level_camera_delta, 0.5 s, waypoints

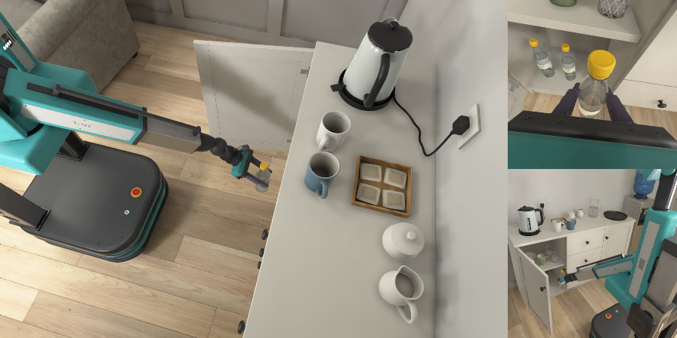R 76 1258 607, 74 65 -19, -25 0 -97, 59. Camera 1612, 1 89 46, 100 -2 0

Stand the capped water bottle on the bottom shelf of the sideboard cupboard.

R500619500500500500495
